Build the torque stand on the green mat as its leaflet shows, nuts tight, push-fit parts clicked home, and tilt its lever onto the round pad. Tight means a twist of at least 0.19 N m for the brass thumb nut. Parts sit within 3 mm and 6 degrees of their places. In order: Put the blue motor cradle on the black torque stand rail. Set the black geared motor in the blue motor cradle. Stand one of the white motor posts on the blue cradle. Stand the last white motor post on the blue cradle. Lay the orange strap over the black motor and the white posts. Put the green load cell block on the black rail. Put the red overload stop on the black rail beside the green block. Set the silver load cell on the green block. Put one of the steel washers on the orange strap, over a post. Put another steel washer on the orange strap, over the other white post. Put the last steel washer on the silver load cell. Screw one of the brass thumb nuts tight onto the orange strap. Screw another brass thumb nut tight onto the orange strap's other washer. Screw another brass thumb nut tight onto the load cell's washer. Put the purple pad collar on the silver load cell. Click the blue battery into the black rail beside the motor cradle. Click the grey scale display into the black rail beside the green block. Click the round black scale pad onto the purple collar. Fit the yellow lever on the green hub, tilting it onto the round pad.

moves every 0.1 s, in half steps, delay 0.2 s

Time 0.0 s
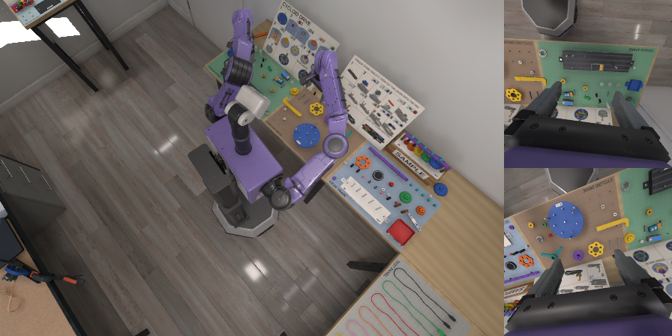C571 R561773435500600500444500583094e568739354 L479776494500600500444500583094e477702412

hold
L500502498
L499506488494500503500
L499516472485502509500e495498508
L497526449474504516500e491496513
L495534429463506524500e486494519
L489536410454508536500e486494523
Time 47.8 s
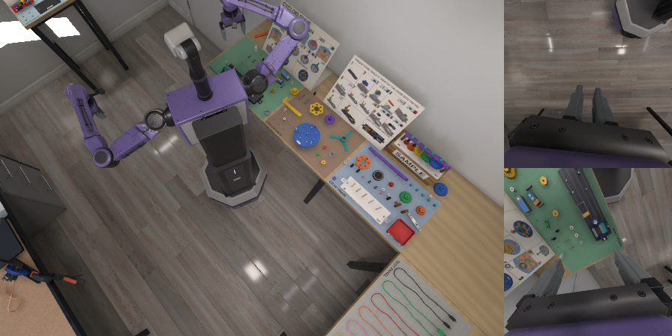C571 R465774526500600500407500462081e540738495 L284813436500600500550500413021e319782363

R537574550500498500490
R544592561500496500500
R550600565500496500490
R552604567500496500500
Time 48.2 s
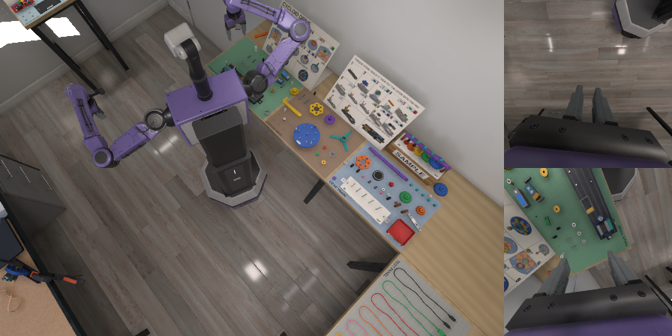C571 R470785533500600500408500461061e543745496 L284813436500600500550500413021e319782363

R552604567502496500490
R551604569502496500500
R553606570502496500490
R553606570502496500500
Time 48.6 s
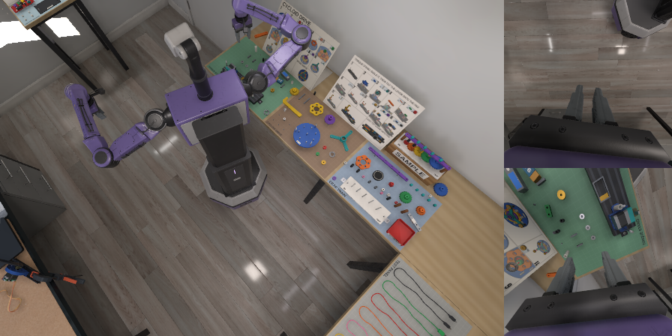C571 R477800543500600499409500459051e546753496 L284813436500600500550501413021e319782363

R553606570502496500491e501534506
R551604569502496500500e497534512
R550598565502496500496e493524513
R541582554502496500500e493516511
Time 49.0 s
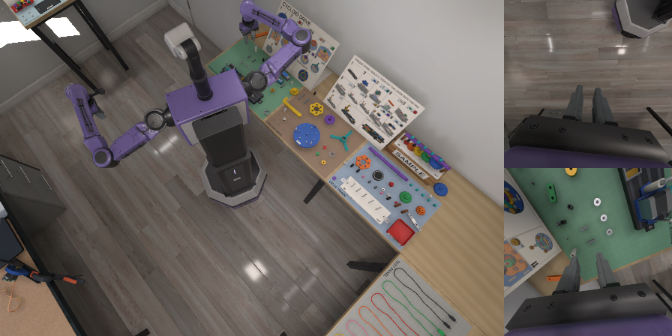C571 R485816554500600499410500457032e546758497 L284813436500600500550501413021e319782363

R532562543e493510509
R519538526e495512508
Re498506504
hold
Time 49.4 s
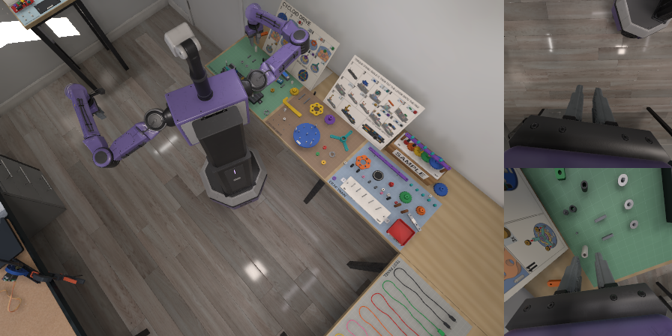C571 R491828561500600500411500455028e545760499 L284813436500600500550501413021e319782363

R502502502
hold
hold
R500514498
R500528498
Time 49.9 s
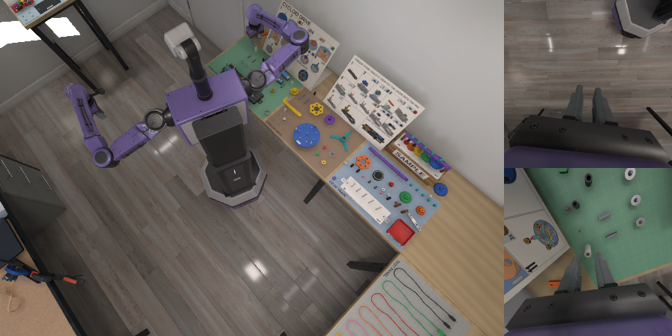C571 R491829562500600500411500455028e545761499 L284813436500600500550500413021e319782363

R500540496
R500542498
R500534500
R500524500
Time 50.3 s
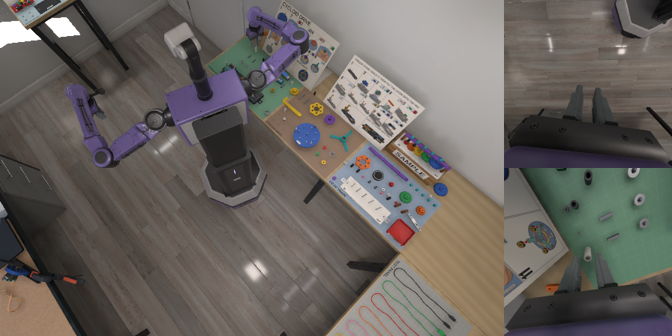C571 R491834562500600500411500455028e545762499 L284813436500600500550501413021e319782363

hold
hold
hold
R500500500500500500479
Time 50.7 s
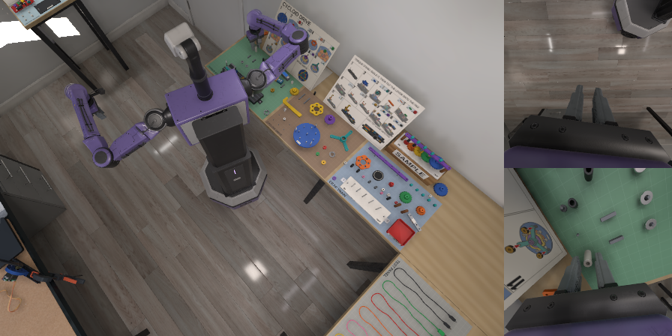C571 R491837562500600500411500455028e545762499 L284813436500600500550500413021e319782363

hold
hold
hold
R498498500
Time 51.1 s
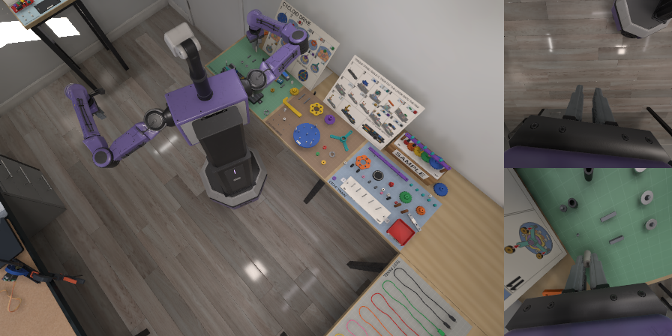C571 R491837562500600500411500455013e545762500 L284813436500600500550500413021e319782363

R498482498
R496460496
R483430486500496500500
R467412473500494500500
R439414452498488500500
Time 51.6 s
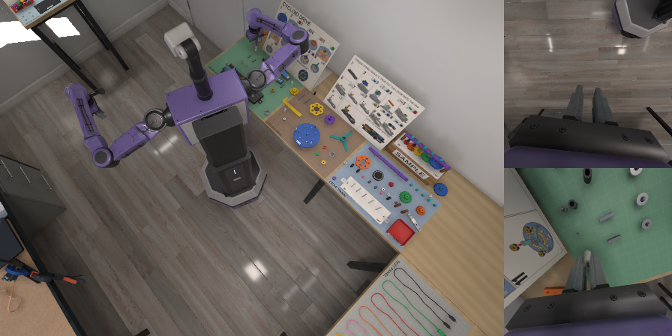C571 R491832561500600500411500455013e545761499 L284813436500600500550500413021e319782363

R418428436498486500500
R401446422498482498500e480478516
R394460417498480500500
R390468413500480500500
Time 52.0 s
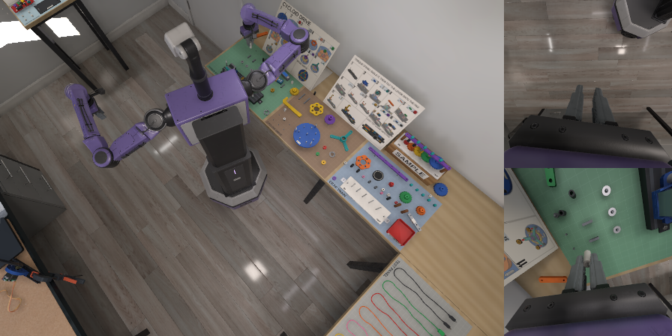C571 R477819551500600500415500448013e544757499 L284813436500600500550500413021e319782363

R388472410500480500500
R390472411500480500500
R394474415498482500500e444460535
R411478427498484502500
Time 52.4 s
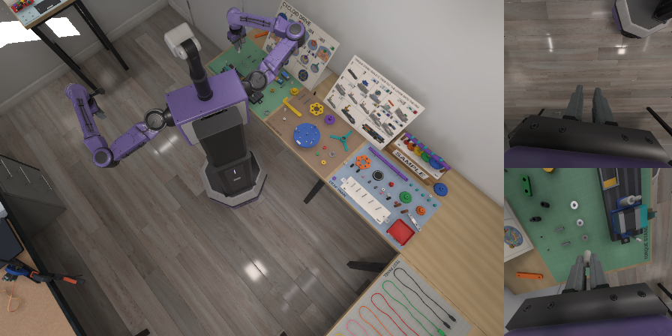C571 R460814537501600501421501439013e538752504 L284813436500600500550501413021e319782363

R431484445498488502500
R457490466
R478496482
hold
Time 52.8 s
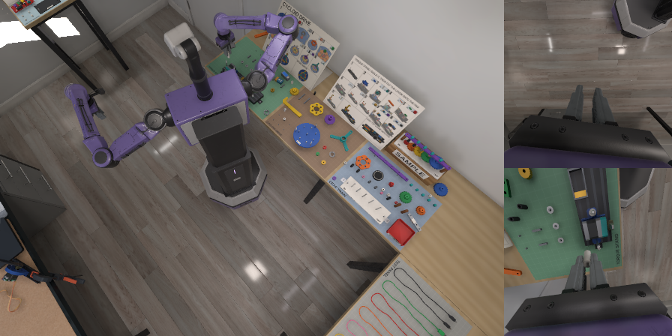C571 R449811529500600500425500434013e530747508 L284813436500600500550500413021e319782363

hold
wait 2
R498500498
R496502496
R495502491
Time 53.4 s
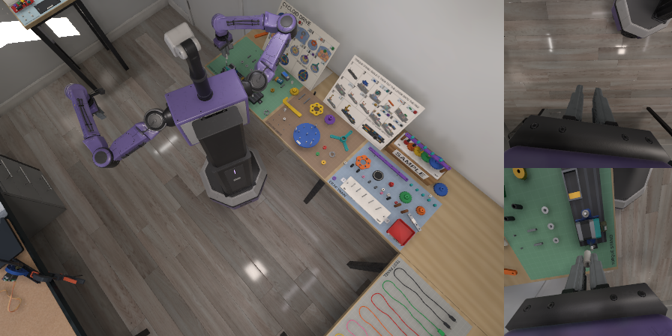C571 R449811528500600500425500434013e530747508 L284813436500600500550500413021e319782363

R493504489
R493506489
R495506491
R496508496
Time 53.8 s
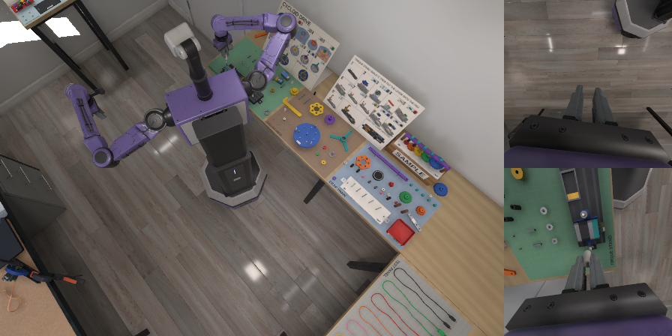C571 R448812527500600500425500434013e529746508 L284813436500600500550500413021e319782363

R498508498
R500510498
R500512500
R500514500
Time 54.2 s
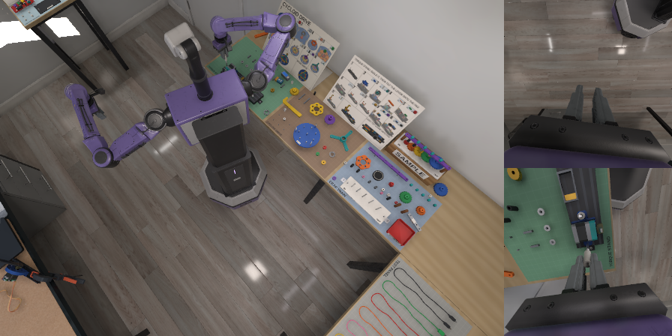C571 R447813526500600500425500434013e528746509 L284813436500600500550501413021e319782363

R500514500
R500514500
R500514500
R500512500
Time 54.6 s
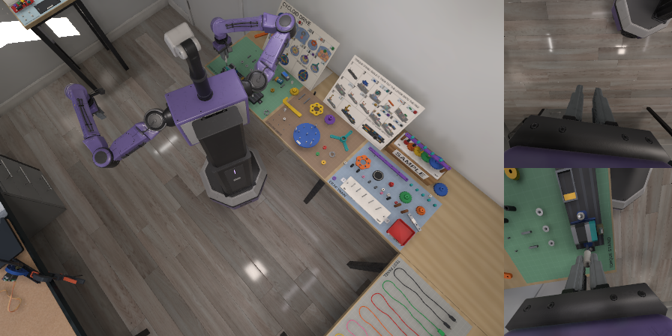C571 R447815526500600500425500434013e528747509 L284813436500600500550501413021e319782363

R500510500
R500510500
R500508500
R500508500
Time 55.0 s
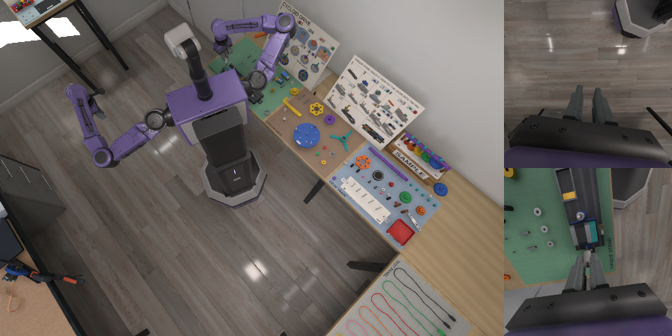C571 R447817526500600500425500434013e528748509 L284813436500600500550501413021e319782363

hold
hold
hold
hold
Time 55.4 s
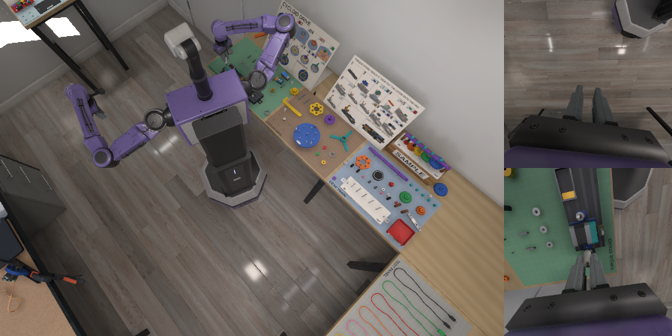C571 R447818526500600500425500434013e528748509 L284813436500600500550500413021e319782363

R500516500
R500532500e495518508
R500550500e497526510
R500558500
R500552500
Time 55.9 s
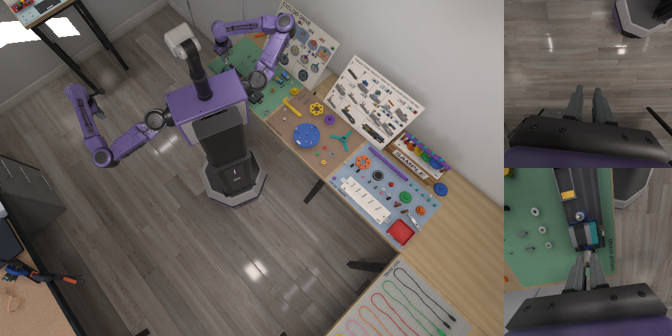C571 R447821526500600500425500434013e528750510 L284813436500600500550501413021e319782363

R500540500500500500510
R500524500500500500508
hold
hold
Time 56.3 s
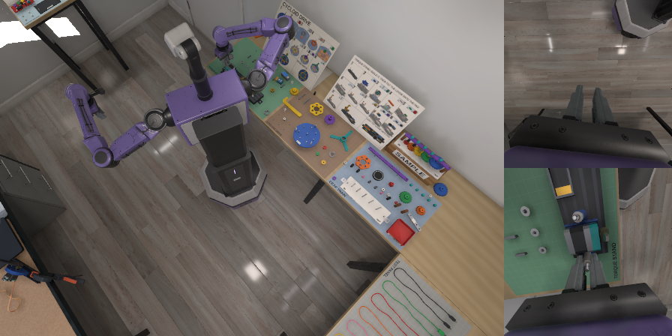C571 R447829526500600500425500434023e527753512 L284813436500600500550501413021e319782363

R500498500
R500480500
R500456500
R502420502
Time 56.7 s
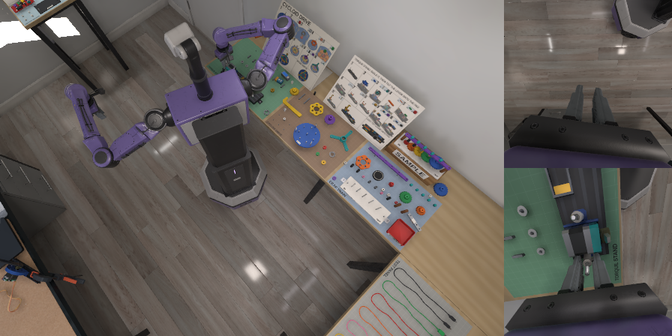C571 R447830526500600500425500434021e527753512 L284813436500600500550501413021e319782363

R507394509500496500500e514468481
R525398531498484498500
R545424555496470496503
R565466577494460495500
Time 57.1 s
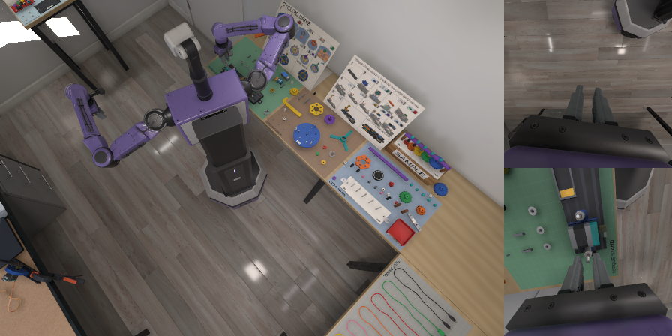C571 R448817527500600500426500433021e529748509 L284813436500600500550500413021e319782363

R575504590495454493500
R581528597495450493500
R583540599495448491503e514540501
R583544599497448492500
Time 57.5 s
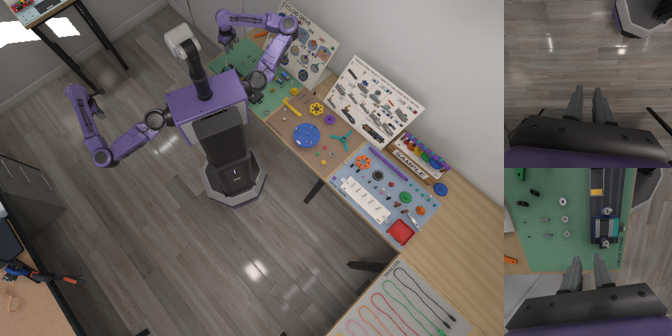C571 R457812538503600498442500419024e533750507 L284813436500600500550500413021e319782363

R583548599497448490500
R582548601499450490500
R584548601499450490503
R584546601501448492500
